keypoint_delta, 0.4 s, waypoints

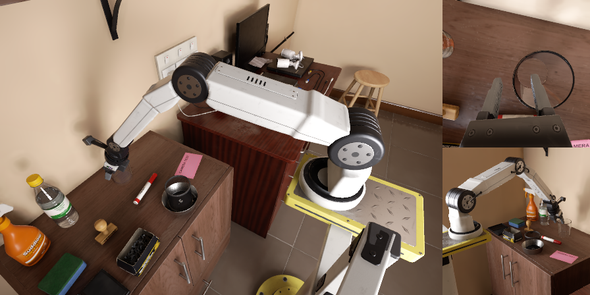R -376 616 528, -46 88 15, 21 -5 98, 42. Camera 701, 0 69 72, 100 0 0

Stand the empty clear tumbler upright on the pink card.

R492515503500500500501500500
